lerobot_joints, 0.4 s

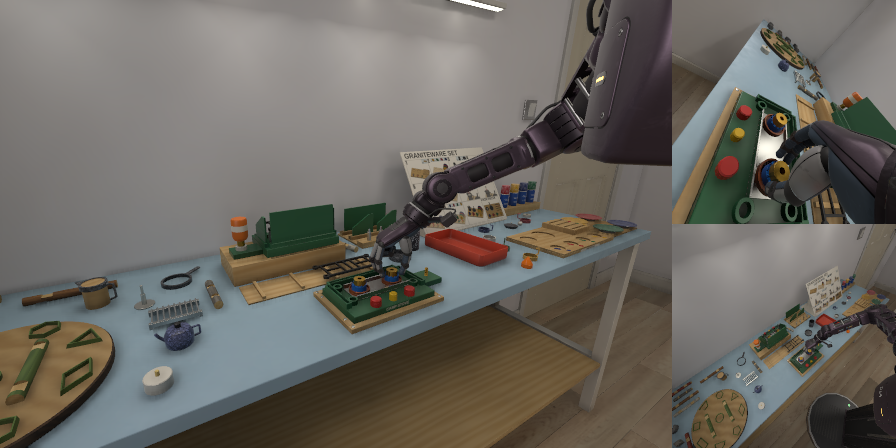R joints 10 68 -43 102 69 -29 -15, 396 -287 53, -1 -1 -100, 80 60 -1, 30, tips 12 18 105, 20 61 106, 5 60 105, -8 34 56, -18 33 50. Torso joints 753. Base. Camera 144 316 355, 52 -80 -29, -84 -55 -1
{"j1.pos": 9.6, "j2.pos": 68.2, "j3.pos": -43.3, "j4.pos": 101.7, "j5.pos": 68.6, "j6.pos": -29.3, "j7.pos": -14.5, "grip.pos": 37, "thumb_x.pos": 12.4, "thumb_y.pos": 18.2, "thumb_z.pos": 104.8, "index_x.pos": 19.6, "index_y.pos": 60.5, "index_z.pos": 105.6, "middle_x.pos": 5.2, "middle_y.pos": 60.4, "middle_z.pos": 105.5, "ring_x.pos": -8.2, "ring_y.pos": 33.7, "ring_z.pos": 55.5, "little_x.pos": -17.9, "little_y.pos": 33.1, "little_z.pos": 49.6, "t1.pos": 752.8, "forward.pos": 0.0, "left.pos": 0.0, "turn_left.pos": 0.0}

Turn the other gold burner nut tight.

{"j1.pos": 22.4, "j2.pos": 61.8, "j3.pos": -45.9, "j4.pos": 84.6, "j5.pos": 103.4, "j6.pos": -56.7, "j7.pos": -80.5, "grip.pos": 37, "thumb_x.pos": 12.2, "thumb_y.pos": 18.1, "thumb_z.pos": 105.0, "index_x.pos": 20.0, "index_y.pos": 60.7, "index_z.pos": 105.5, "middle_x.pos": 5.3, "middle_y.pos": 60.5, "middle_z.pos": 105.3, "ring_x.pos": -8.3, "ring_y.pos": 34.4, "ring_z.pos": 55.2, "little_x.pos": -17.3, "little_y.pos": 33.4, "little_z.pos": 49.2, "t1.pos": 752.7, "forward.pos": -0.1, "left.pos": -0.1, "turn_left.pos": 0.0}
